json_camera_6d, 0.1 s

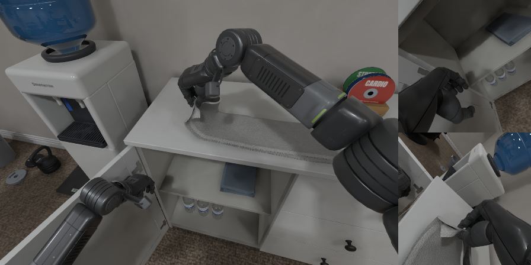R -14 -90 564, 5 51 86, -93 -30 23, 0, tips 15 36 125, 22 51 126, 1 51 126, -13 47 122, -27 49 109. L -182 227 661, 6 73 68, -26 67 -70, 40, tips 15 -20 124, 21 -74 126, 4 -75 125, -12 -75 122, -27 -77 109. Camera 790, -6 -73 -68
{"right": {"position": [-0.014, -0.090, 0.564], "rotation": [-0.375, 0.805, -0.459, -0.926, -0.301, 0.228], "gripper": 0.000, "thumb": [0.015, 0.036, 0.125], "index": [0.022, 0.051, 0.126], "middle": [0.001, 0.051, 0.126], "ring": [-0.013, 0.047, 0.122], "little": [-0.027, 0.049, 0.109]}, "left": {"position": [-0.182, 0.227, 0.661], "rotation": [0.965, 0.134, -0.227, -0.257, 0.670, -0.696], "gripper": 0.040, "thumb": [0.015, -0.020, 0.124], "index": [0.021, -0.074, 0.126], "middle": [0.004, -0.075, 0.125], "ring": [-0.012, -0.075, 0.122], "little": [-0.027, -0.077, 0.109]}}

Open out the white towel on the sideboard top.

{"right": {"position": [-0.036, -0.073, 0.589], "rotation": [-0.384, 0.805, -0.453, -0.922, -0.313, 0.227], "gripper": 0.000, "thumb": [0.020, 0.080, 0.101], "index": [0.018, 0.026, 0.113], "middle": [0.005, 0.037, 0.119], "ring": [-0.013, 0.047, 0.122], "little": [-0.027, 0.049, 0.109]}, "left": {"position": [-0.182, 0.227, 0.661], "rotation": [0.965, 0.134, -0.227, -0.257, 0.670, -0.697], "gripper": 0.040, "thumb": [0.015, -0.019, 0.124], "index": [0.021, -0.074, 0.126], "middle": [0.004, -0.075, 0.126], "ring": [-0.012, -0.075, 0.122], "little": [-0.027, -0.077, 0.109]}}
